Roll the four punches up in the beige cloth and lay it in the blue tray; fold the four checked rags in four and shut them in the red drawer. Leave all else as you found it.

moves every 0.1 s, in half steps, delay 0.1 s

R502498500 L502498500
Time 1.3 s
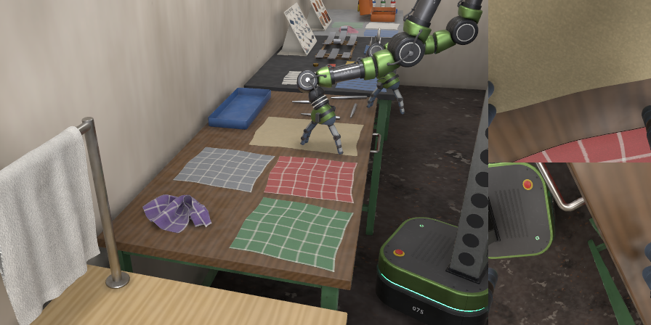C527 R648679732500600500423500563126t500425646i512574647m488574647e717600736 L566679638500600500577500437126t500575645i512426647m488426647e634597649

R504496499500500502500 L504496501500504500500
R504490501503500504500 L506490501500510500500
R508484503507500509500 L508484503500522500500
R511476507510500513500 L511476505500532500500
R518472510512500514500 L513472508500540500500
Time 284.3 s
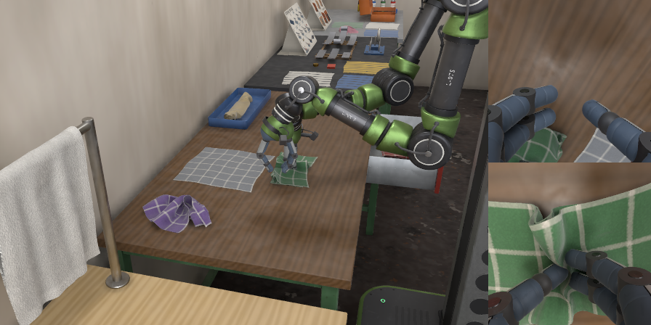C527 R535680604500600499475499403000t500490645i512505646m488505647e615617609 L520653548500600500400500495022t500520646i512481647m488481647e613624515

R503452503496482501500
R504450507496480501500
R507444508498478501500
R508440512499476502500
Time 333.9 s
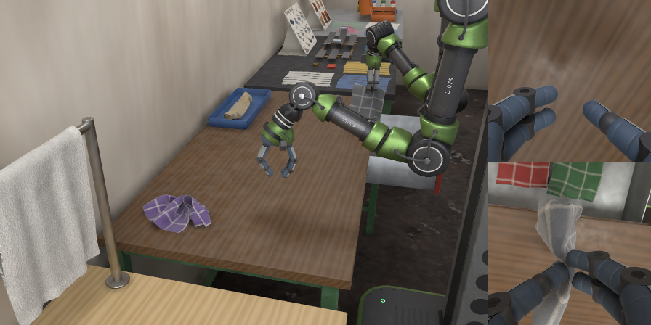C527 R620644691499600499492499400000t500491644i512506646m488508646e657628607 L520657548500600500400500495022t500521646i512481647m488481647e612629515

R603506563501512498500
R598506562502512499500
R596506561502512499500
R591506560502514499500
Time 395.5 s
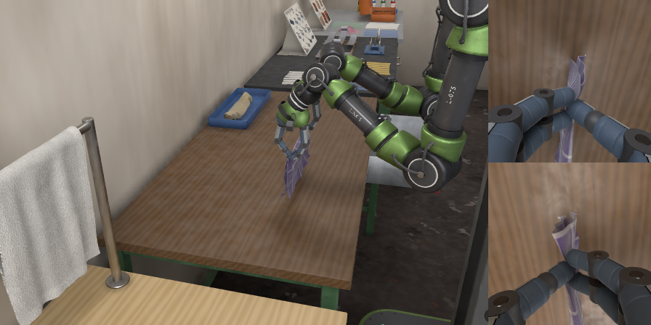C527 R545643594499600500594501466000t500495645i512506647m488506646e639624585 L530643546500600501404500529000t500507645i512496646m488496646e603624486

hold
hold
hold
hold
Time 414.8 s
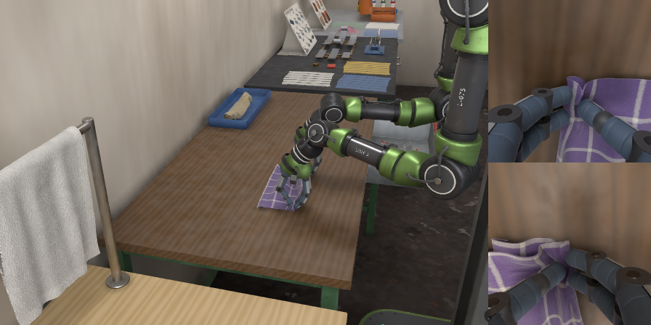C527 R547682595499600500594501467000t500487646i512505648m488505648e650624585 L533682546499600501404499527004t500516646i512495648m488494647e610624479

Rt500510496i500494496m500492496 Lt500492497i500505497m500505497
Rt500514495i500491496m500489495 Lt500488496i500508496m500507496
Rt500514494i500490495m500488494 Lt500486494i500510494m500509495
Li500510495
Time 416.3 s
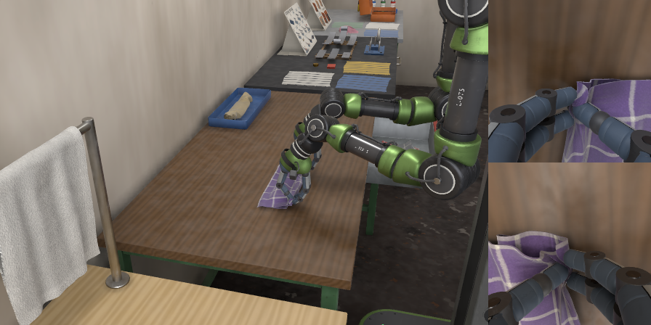C527 R547677595500600500594500467000t500490645i512503646m488503647e650624585 L532677546500600501404500527000t500512644i512498646m488498645e610624479

R500416500 L496418501
R498410501 L496412501
R500408500 L498408501
R504410499 L506410498
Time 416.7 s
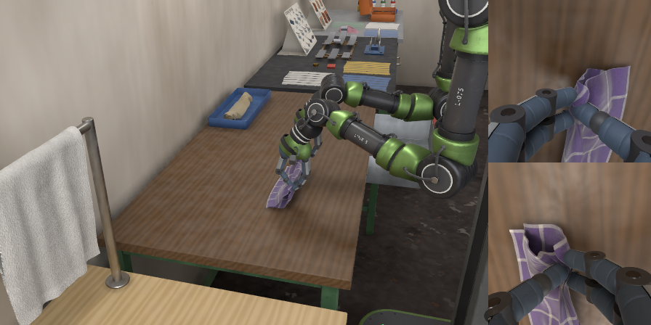C527 R547663595499600500594501467000t500490645i512503646m488503647e648624585 L532664546500600501404500527000t500512644i512498646m488498645e608624481

R513414496 L513414494500502500500
R529420491 L528418489
R540424488500502500500 L540424486
R546436486 L546436486498502499500
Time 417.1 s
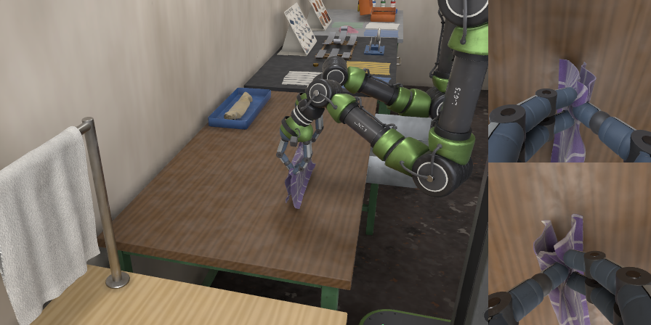C527 R548652595499600500594501467000t500490645i512503646m488503647e646624585 L533652546500600501404499528000t500512644i512498646m488498645e607624482

R544450487 L542450487
R531468491499502498500 L531468491
L517484495500502500500
hold
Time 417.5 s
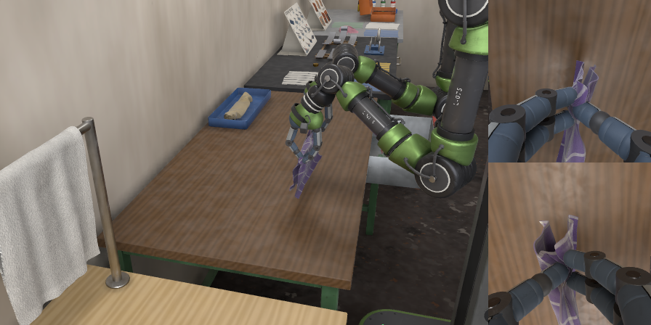C527 R554643593499600500594501466000t500490645i512503646m488503647e649624585 L539643544500600500404500529000t500512644i512498646m488498645e609624481

hold
hold
hold
hold
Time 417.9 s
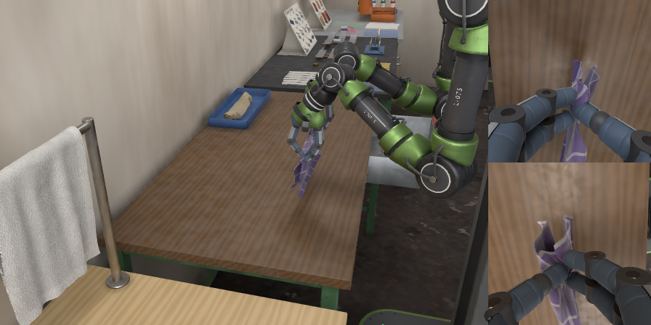C527 R555643593500600500594500466000t500490645i512503646m488503647e649624585 L540643544500600500404500529000t500512644i512498646m488498645e609624481

hold
hold
hold
hold
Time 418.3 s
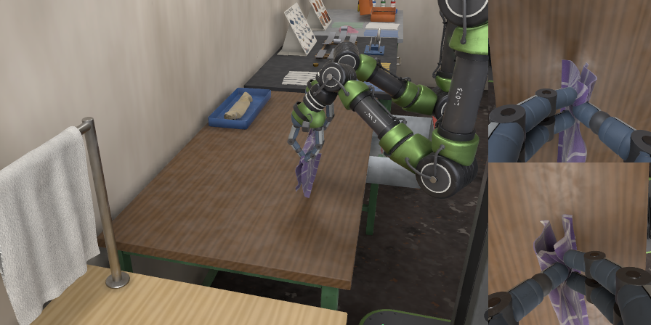C527 R555643593500600500594500466000t500490645i512503646m488503647e649624585 L540643544500600500404500529000t500512644i512498646m488498645e609624481

hold
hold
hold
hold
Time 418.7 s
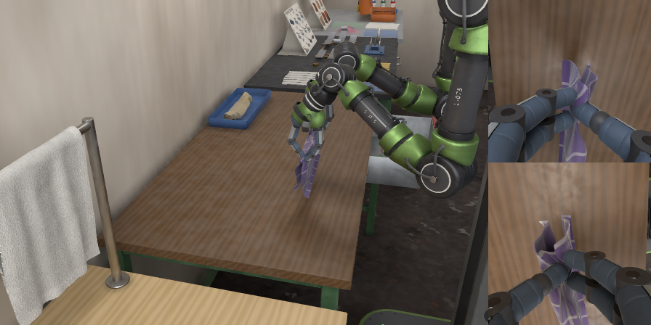C527 R555643593500600500594500466000t500490645i512503646m488503647e649624585 L540643544500600500404500529000t500512644i512498646m488498645e609624481

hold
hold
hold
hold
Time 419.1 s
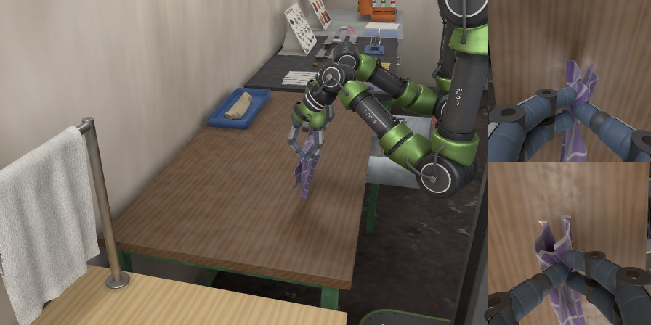C527 R555643593500600500594500466000t500490645i512503646m488503647e649624585 L540643544500600500404500529000t500512644i512498646m488498645e609624481

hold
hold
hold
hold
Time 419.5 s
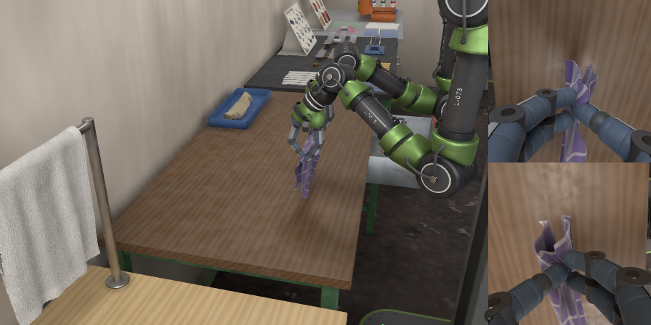C527 R555643593500600500594500466000t500490645i512503646m488503647e649624585 L540643544500600500404500529000t500512644i512498646m488498645e609624481

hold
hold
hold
R515500495499500498500 L515498495499500498500
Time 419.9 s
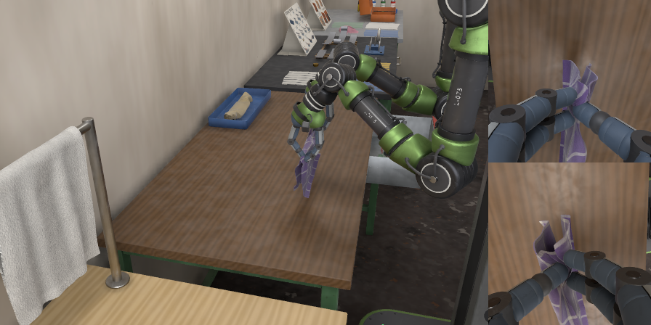C527 R555643593500600500594500466000t500490645i512503646m488503647e649624585 L540643544500600500404500529000t500512644i512498646m488498645e609624481

R531500491499500496500 L531500491498500494500
R554502484497500490500 L554502484497500490500
R571504478496500487500 L569504479496500487500
R580506475495500485500 L580504475495500485500
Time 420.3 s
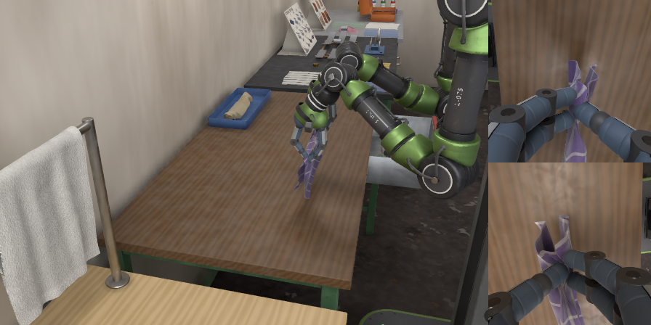C527 R558643592502600499594498466000t500490645i512503646m488503647e652624585 L543643543502600500404502529000t500512644i512498646m488498645e610624479

R584506474495500483500 L584506474495500483500
R582508475495500483500 L582508475495500483500
R582508475495500483500 L582510473495500483500
R582510475495500483500 L580510473495500483500
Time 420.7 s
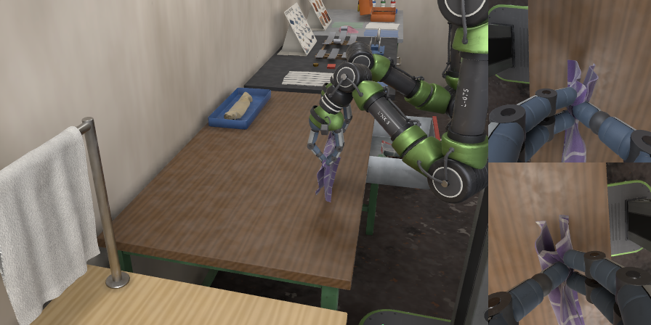C527 R570644588510599497594490466000t500490645i512503646m488503647e659623586 L555644539510599497405510529000t500512644i512498646m488498645e614624474

R582510475495500483500 L582510473495500483500
R584510474495500483500 L584510474494500481500
R584512474494500481500 L586512474494500481500
R582512475495500483500 L582514475494500481500
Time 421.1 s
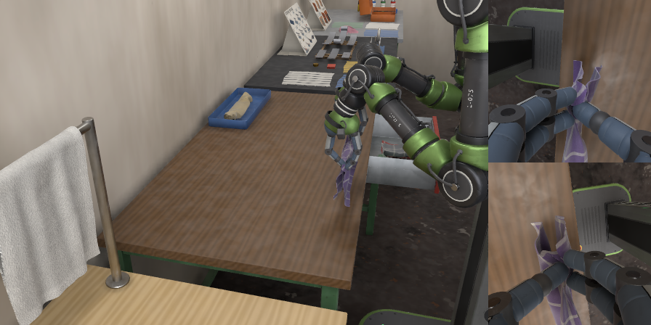C527 R583646584519598494592480467000t500490645i512503646m488503647e668621587 L568646535519598495406519529000t500512644i512498646m488498645e618623468

R576516477495500483500 L576514477495500483500
R565518480495500483500 L565518480495500483500
R554520484495500483500 L554520484495500485500
R540528488 L540528488496500489500
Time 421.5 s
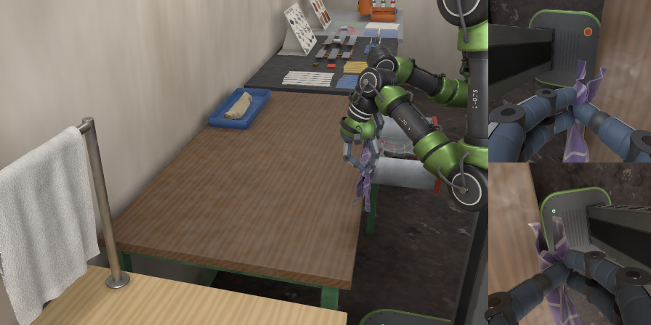C527 R595648581527596492590472467000t500490645i512503646m488503647e676618590 L580648532528596492408529528000t500511644i512498646m488498645e620622462

R531538491 L530538489
R523550493 L524550490
R521560494 L520560492
R517564495 L517564495
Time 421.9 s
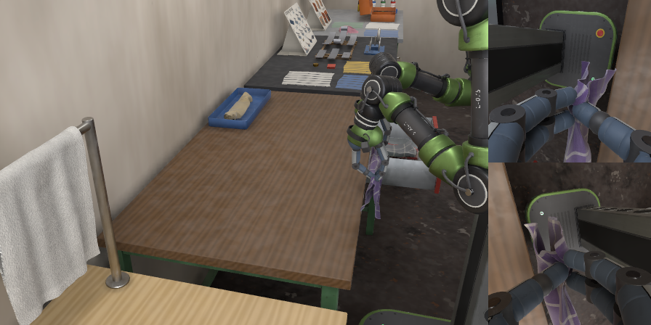C527 R600653579532594490588466468000t500490645i512503646m488503647e680616591 L585653530532594490410534528000t500511644i512498646m488498645e621621458

R515566495 L515566495
R511558496500500500500 L510558497
R508550498 L506550498
R500538500 L499538498
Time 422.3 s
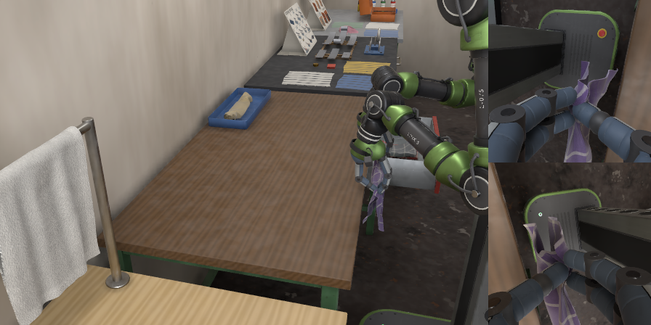C527 R602663578533594490588466468000t500490645i512503646m488503647e684614593 L588663529532594490410534528000t500511644i512498646m488498645e622620454

R490526503 L492526502
R479518506 L479518506
R467512510 L467512510
R456510513 L456510513
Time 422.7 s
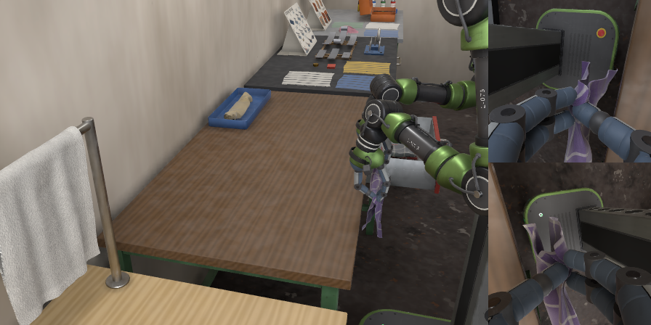C527 R602668578533594490588466468000t500490645i512503646m488503647e684614592 L587668529532594490410534528000t500511644i512498646m488498645e623619454

R448508516 L448508514
R443508518 L443508518
R439506519 L438508517
R439508519 L439508519500500500500
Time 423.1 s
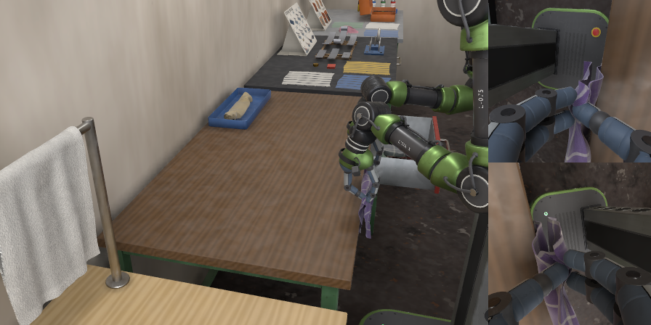C527 R595669581533594490588466468000t500490645i512503646m488503647e677617589 L580669531533594490410534528000t500511644i512498646m488498645e622621459

R441508518499500498500 L440508516499500498500
R441508518499500496500 L441508518499500496500
R441508518498500494500 L441508518498500494500
R439508519498500494500 L439508519498500494500
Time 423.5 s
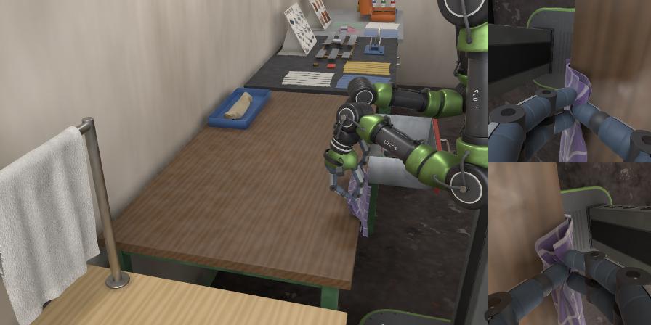C527 R585671583534594490588465468000t500490645i512503646m488503647e668621586 L571671534534594490411535528000t500511644i512498646m488498645e619623467

R437508519498500494500 L437508519498500492500
R435508520498500494500 L432508519498500492500
R433508520500500492500 L432508519498500492500
R429508522500500492500 L431508519498500494500
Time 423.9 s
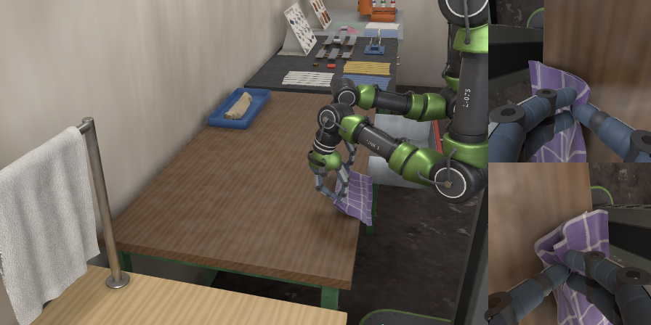C527 R576672586537592489587461468000t500490645i512503646m488503647e656623585 L561672537538592489412539527000t500511644i512498646m488498645e613624476

R429508522498500492500 L429508522498500494500
R427508522498500492500 L427508522498500492500
R425508523498500492500 L425508523498500492500
R420508525497500490500 L422508524497500490500
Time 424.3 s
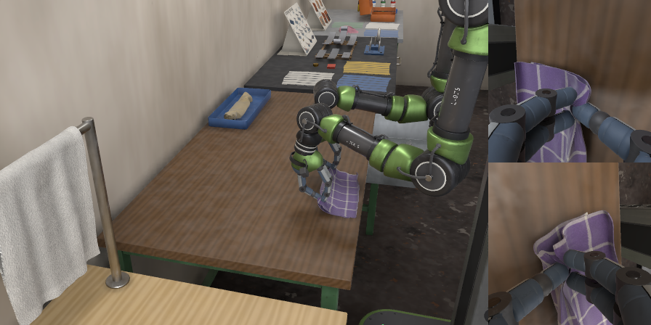C527 R565674590541590488585457469000t500490645i512503646m488503647e643624585 L550674541541590488414543527000t500511644i512498646m488498645e605624484

R416508526496500489500 L416508526496500489500
R414510526496500489500 L414510526496500489500
R412510527496500489500 L411510525496500489500
R414510526496500489500 L413510524496500489500
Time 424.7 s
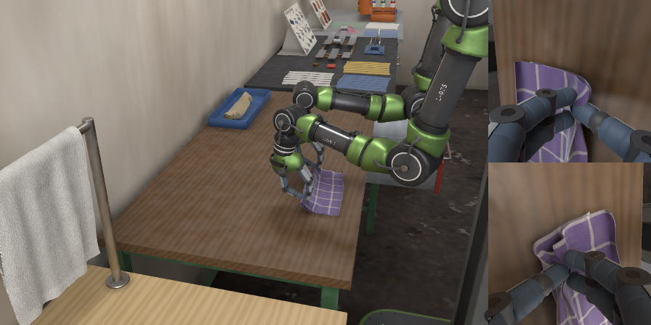C527 R553675593547587486582451470000t500490645i512503646m488503647e627623587 L538675544547587486417549526000t500511644i512498646m488498645e593622493

R418510525496500489500 L417510523496500489500
R424510523496500489500 L423510522496500489500
R429510522496500489500 L427510522496500489500
R435510520497500490500 L435510520497500490500
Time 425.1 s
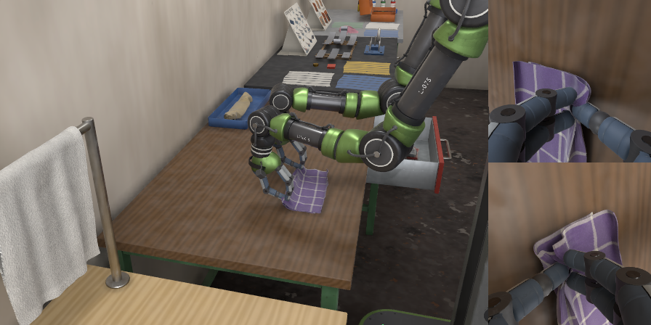C527 R540677597553584484578445471000t500490645i512503646m488503647e610618590 L525677548553584484420555525000t500511644i512498646m488498645e580616502

R441510518497500490500 L439510519497500490500
R450508515498500492500 L452508513498498492500
R462506512498500494500 L464506511498500494500
L478502505
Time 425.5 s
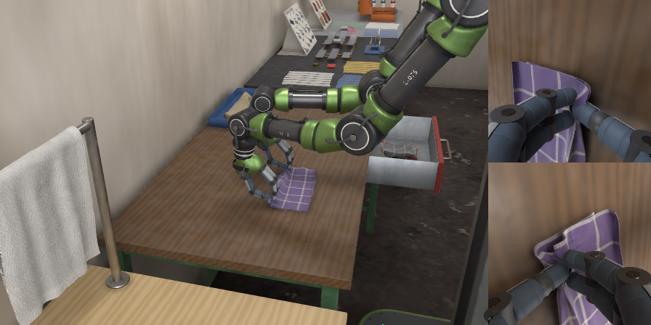C527 R530679600557580483575440472000t500490645i512503646m488503647e596612592 L515679551558580483424560524000t500511644i512498646m488498645e567609509

R490500503
hold
hold
L502500499
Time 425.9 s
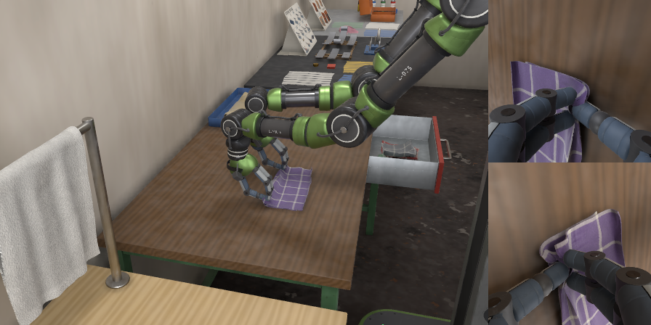C527 R527679601559579482574439472000t500490645i512503646m488503647e592609593 L512679552559579482425561523000t500511644i512498646m488498645e563606511

hold
hold
Rt500512495i500491496m500489495 Lt500490496i500509496
Rt500507497i500497498m500495497 Lt500494497i500503497m500502498
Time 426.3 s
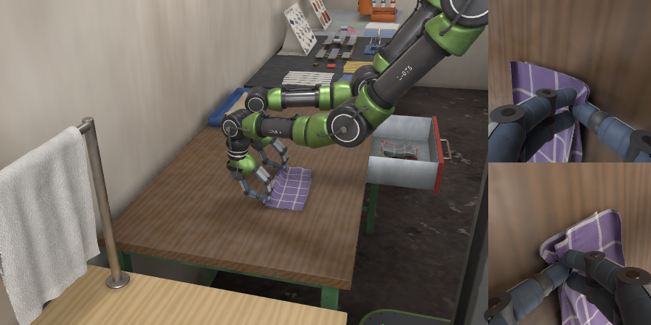C527 R527679601558579482574439472000t500490645i512504646m488503647e592609593 L512680552559579482425561523000t500511644i512498646m488498645e563606511

Rt500497500i500508500m500507499 Lt500502500i500492500m500491501
Rt500490501i500515501m500515500 Lt500508501i500484500m500484501
Rt500488501i500515500m500516500 Lt500510502i500484501m500483502
Rt500491501m500512500 Lm500488501
Ri500505500m500505500 Li500495500
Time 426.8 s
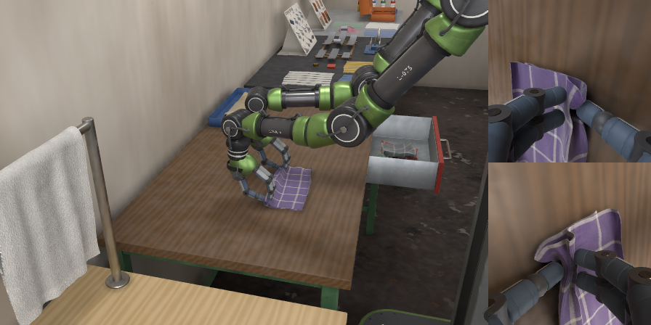C527 R527679601558579482574439472014t500483645i512515647m488514647e592609593 L512680552559579482425561523013t500517645i512486646m488486646e563606511

Lt500501500m500498500
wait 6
R503498497 L503496497
hold
hold
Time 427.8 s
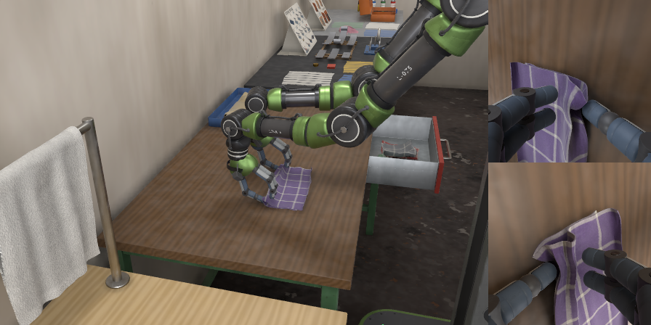C527 R527679601558579482574439472023t500480646i512520647m488519647e592609593 L512679552559579482425561523022t500520645i512481646m488481647e563606511

hold
hold
R494492502502502501500 L494494502501498502500
R487486504504502505500 L487486504500498506500
R477476507507504510500 L477478507502496512500
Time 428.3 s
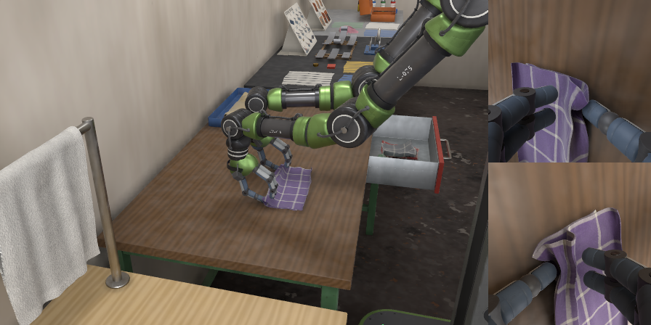C527 R527679601558579482574439472023t500480646i512520647m488519647e592609593 L512679552558579482424561523022t500520645i512481646m488481647e563606511

R473470508509506514500 L473470508501496516500
R479468506511514515500 L478466505502492520500
R488466502514520517500 L487464500502490520500
R500468500517528516500 L496464487501488523500
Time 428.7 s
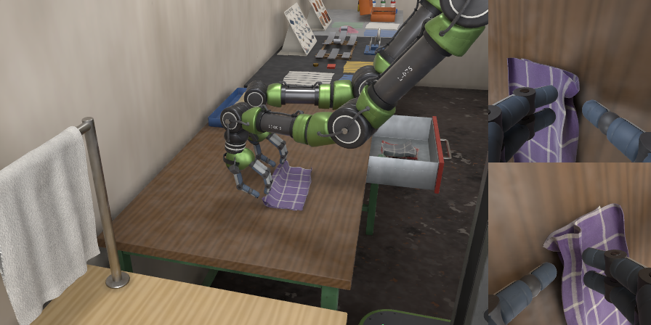C527 R522675603551585484577447464023t500479646i512520647m488519647e593610593 L507675553551585485418553521022t500520645i512481646m488481647e565607510

R508466498520534517500 L503464476501486523500
R515468495522538516500 L507464462501486525500
R519468494522542516500 L510464451501486523500
R525472492522542516500 L513464441499486523500
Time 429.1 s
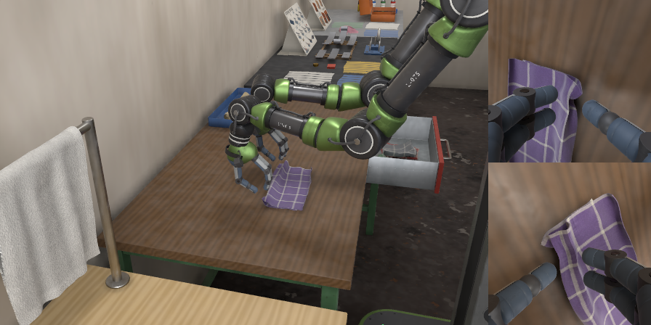C527 R523670602541590484573457448023t500479646i512520647m488519647e598613591 L507670550542590489411544516022t500520645i512481646m488481647e570611506

R527474492520542517500 L514464435499484523500
R529478491520540517500 L517466432499484523500
R531480491519542515500 L516468430501484523500
R531486491519542515500 L519472432501486523500
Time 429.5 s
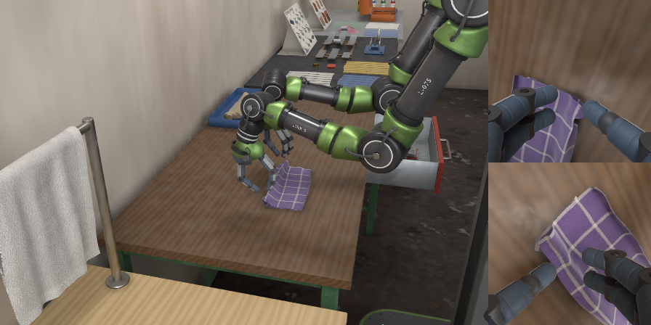C527 R526667601530595486563470428023t500479646i512520647m488519647e606617589 L509665541531595492406532508022t500520645i512481646m488481647e580617499

R532492488517544514500 L519474432501486523500
R531496486515544514500 L521476433502486520500
R533498484510546514500 L526476434502486520500
R536498481509546514500 L530478432503486518500
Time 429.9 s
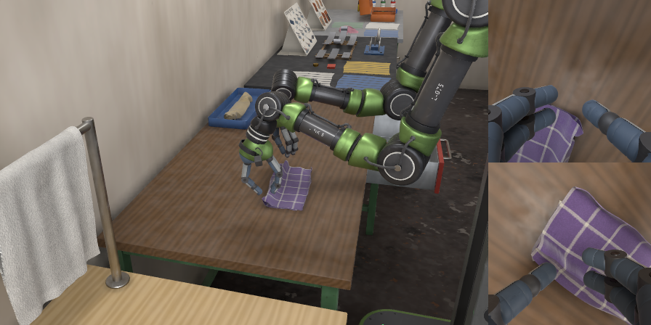C527 R531666599518598489544482412023t500479646i512520647m488519647e615620586 L512661529519598495402520500022t500520645i512481646m488481647e592622490

R537498478509546514500 L533480429503486518500
R540498473509546514500 L537482428503486518500
R541498469508546512500 L538482426503486518500
R542498466508546512500 L541484423503488518500
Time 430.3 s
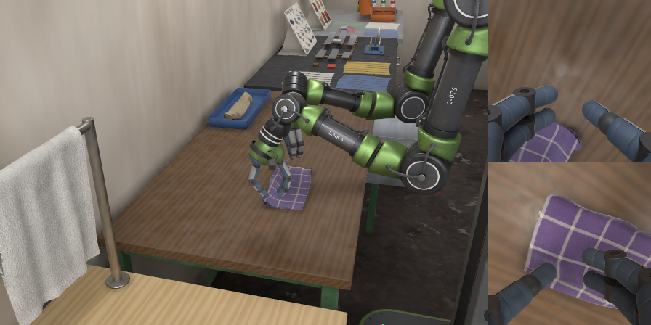C527 R536666596509599490525488404023t500479646i512520647m488519647e620621585 L516658520511599498401511494022t500520645i512481646m488481647e600623485

R544500466508546512500 L542484424503488518500
R539500469505540511500 L540488431503490516500
R532500474505532509500 L534490446502490512500
R520498483 L522494464500494508500
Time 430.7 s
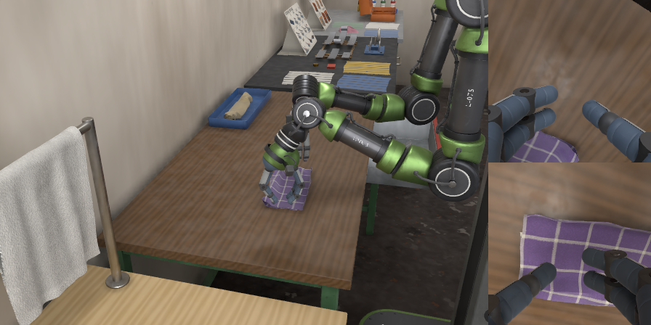C527 R542666591501600493503493400023t500479646i512520647m488519647e626623584 L521656509502600500401502488022t500520645i512481646m488481647e612624479

R512500490501510504500
hold
hold
hold
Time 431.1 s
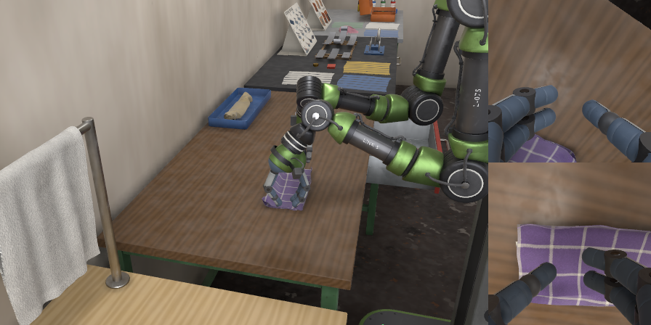C527 R543666590498600494497494400023t500479646i512520647m488519647e629623584 L523656505500600501401500486022t500520645i512481646m488481647e618624477

hold
R491500486502504499500t500493500i500507500m500507500
R481502472503510497500
R463508455505518496500i500506500
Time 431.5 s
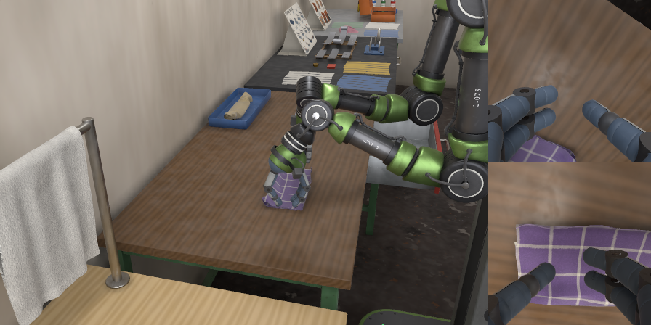C527 R543666589498600494496494400028t500477646i512522647m488522647e629623584 L523656505500600500401500486022t500520645i512481646m488481647e618624477

R453514443505524496500
R450522438508526498500
R454530439508526498500
R460540445506524498500
